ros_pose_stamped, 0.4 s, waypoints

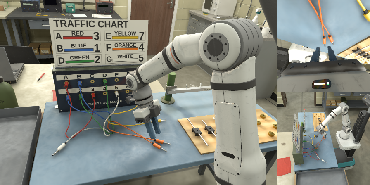R 404 67 930, -39 -26 -89, 55 -84 0, 27. Base. Camera -108 362 1464, 79 -33 -52, -34 -94 8
pose: {position: {x: 0.4040, y: 0.0671, z: 0.9303}, orientation: {x: 0.931, y: 0.278, z: -0.229, w: 0.069}}
gripper: {position: 0.0270}
base: {forward: 0.0000, left: 0.0000, turn_left: 0.000}

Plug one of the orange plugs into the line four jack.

pose: {position: {x: 0.4026, y: 0.0649, z: 0.9257}, orientation: {x: 0.931, y: 0.275, z: -0.229, w: 0.069}}
